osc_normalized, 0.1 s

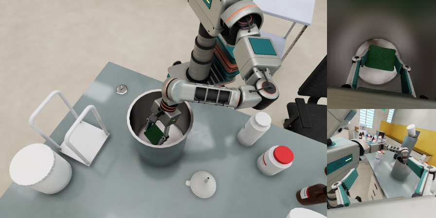R 378 -71 491, -29 94 -15, 84 33 42, 144. L 580 579 142, 36 13 -92, 33 -94 0, 77. Camera 681 937 999, -18 -47 -86, -94 34 1

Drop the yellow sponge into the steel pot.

[0.000, 0.000, 0.000, 0.000, 0.000, 0.000, -1.00, 0.019, 0.001, -0.053, 0.001, 0.012, 0.003, -0.06]
